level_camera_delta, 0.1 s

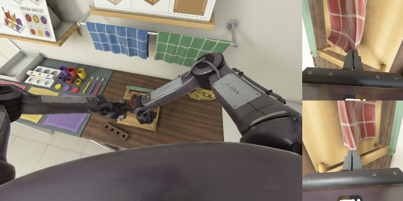R -2 716 324, 11 86 50, 18 -51 84, 2. L -151 716 355, 11 86 50, -18 51 -84, 2. Base. Head -8 60. Camera 1582, 0 87 50, 100 0 0

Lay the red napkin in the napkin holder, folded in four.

R498510490502500499501 L499510491502500500501 B500500500
